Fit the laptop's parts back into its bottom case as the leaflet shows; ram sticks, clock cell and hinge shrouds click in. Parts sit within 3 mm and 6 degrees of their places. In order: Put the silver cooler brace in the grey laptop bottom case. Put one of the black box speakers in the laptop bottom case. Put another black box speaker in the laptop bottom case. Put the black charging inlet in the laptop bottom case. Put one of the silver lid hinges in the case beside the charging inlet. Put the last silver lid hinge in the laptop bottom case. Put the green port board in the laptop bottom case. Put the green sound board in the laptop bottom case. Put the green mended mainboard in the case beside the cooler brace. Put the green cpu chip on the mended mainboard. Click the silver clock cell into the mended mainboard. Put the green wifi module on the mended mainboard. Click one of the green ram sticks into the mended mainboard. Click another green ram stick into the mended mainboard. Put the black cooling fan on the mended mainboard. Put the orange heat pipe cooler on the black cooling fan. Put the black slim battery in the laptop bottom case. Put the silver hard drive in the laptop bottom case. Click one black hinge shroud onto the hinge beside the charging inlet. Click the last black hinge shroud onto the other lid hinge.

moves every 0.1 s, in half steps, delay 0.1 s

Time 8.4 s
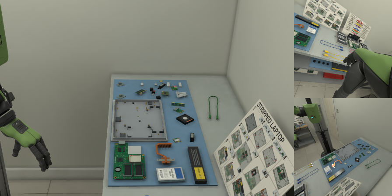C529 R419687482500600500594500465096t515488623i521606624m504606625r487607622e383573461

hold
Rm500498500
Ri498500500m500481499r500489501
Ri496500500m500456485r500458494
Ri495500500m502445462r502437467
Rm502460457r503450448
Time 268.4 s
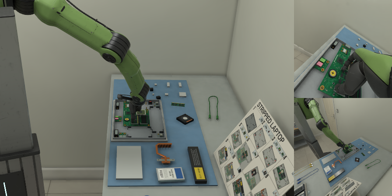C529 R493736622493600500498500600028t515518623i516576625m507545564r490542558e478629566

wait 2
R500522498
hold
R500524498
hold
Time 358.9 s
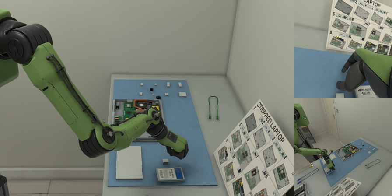C529 R539732549511596527595498468016t515525625i515569625m507543574r490540566e470669483

hold
hold
hold
hold
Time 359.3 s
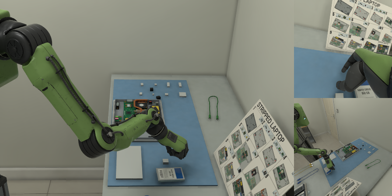C529 R539732549511596527595498468016t515525625i515569625m507543574r490540566e470669483

hold
R500492500e500494500
R500478500e500478500
R500462500e500464500
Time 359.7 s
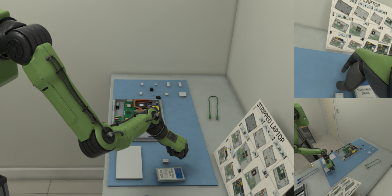C529 R539731549511596527595498468016t515525625i515569625m507543574r490540566e470669483

R500454500e500456500
R498458500e500456500
R500470500e498466502
R500488500
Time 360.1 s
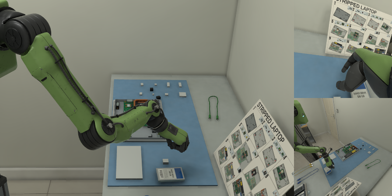C529 R539722549511596527595498468016t515525625i515569625m507543574r490540566e470660483

hold
hold
hold
R502504492500510502500t500498500i500501500
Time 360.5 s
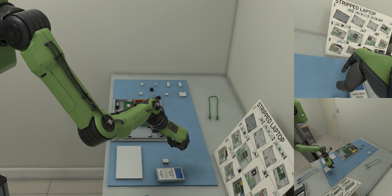C529 R539721549511596527595498468016t515525625i515569625m507543574r490540566e470658483

R507510484498522506500t500490500i500509500
R509516476498536510500t500485500i500514500
R510520468496544510500t500488500
R508520464495550512500
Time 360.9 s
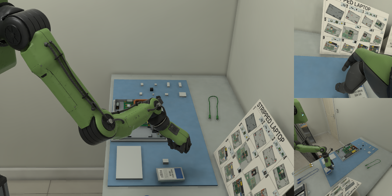C529 R540723546511596524589502454029t515517625i515577626m507543574r490540566e470659487

R504518462493554512500
R498514464491556512500
R490512467491556512500
R483510469490556510500
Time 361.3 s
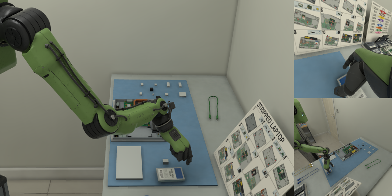C529 R541728538510598515561505421038t515510625i515583625m507543574r490540566e472660499

R477510469490556510500
R471510473490552508500
R469510478490544506500
R475506483490534504500
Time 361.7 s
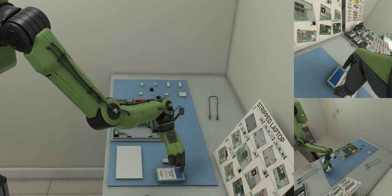C529 R536730531508600503526501403038t515510625i515583625m507543574r490540566e473659508

R481504489492522504500
R488502493496512502500
R494502496498506502500
R498500498
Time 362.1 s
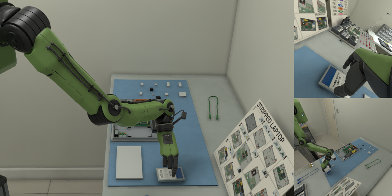C529 R532731529506600498511497401038t515510625i515583625m507543574r490540566e473659511

hold
hold
hold
R504512500502500498500
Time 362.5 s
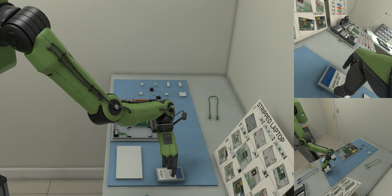C529 R532731529506600498511497401038t515510625i515583625m507543574r490540566e473659511

R508522500504500498500
R506526500504500500500
R502520502504500502500
R500512502
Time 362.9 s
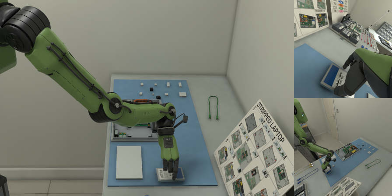C529 R533736529506600500510500401038t515510625i515583625m507543574r490540566e473658513

hold
hold
hold
Rt500506500i500495500
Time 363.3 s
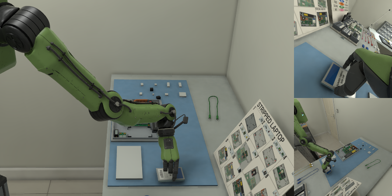C529 R533736529506600501510500401037t514511624i515584625m507543574r490540566e474658514

Rt501506500
hold
Ri501495500
R498504496t500503500i500495500
hold
